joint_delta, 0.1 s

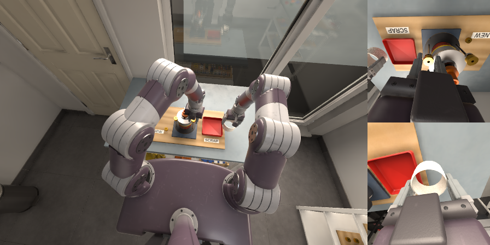R joints 7 48 28 80 0 24 -7, 483 -241 104, 0 0 -100, -1 -100 0, 84. L joints -27 30 33 86 0 31 -164, 423 1 192, 0 0 -100, 20 98 0, 33. Torso joints 846. Base. Head 7 60. Camera 10 7 885, 49 6 -87, 12 -99 0

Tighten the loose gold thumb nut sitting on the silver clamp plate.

R500499500501500500500490 L501498502502504495773500 B500500500
